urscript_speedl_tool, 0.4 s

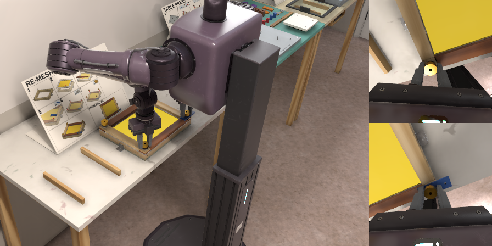R 79 1064 1462, 0 100 0, 82 0 57, 27. L -79 1063 1246, 0 100 -1, 87 0 49, 25. Base. Camera 1131, 4 61 79, 100 -7 0

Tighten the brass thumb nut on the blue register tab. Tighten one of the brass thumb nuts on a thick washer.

speedl(in_tool([0.000, -0.001, 0.000, 0.00, 0.00, 1.98]), a=5) # right
rq_move(255) # right
speedl(in_tool([-0.001, 0.001, 0.000, 0.00, 0.00, 1.99]), a=5) # left
rq_move(254) # left
set_base([0.000, 0.000, 0.000])
